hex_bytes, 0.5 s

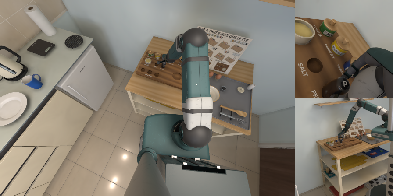R 149 803 673, 0 100 0, -3 0 100, 16, tips 15 25 124, 16 68 125, 7 45 62. Base. Camera 1727, 0 92 39, 100 0 0

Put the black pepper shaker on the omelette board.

80080C84B800800800FCA8077F27FF800800800800800800800800800
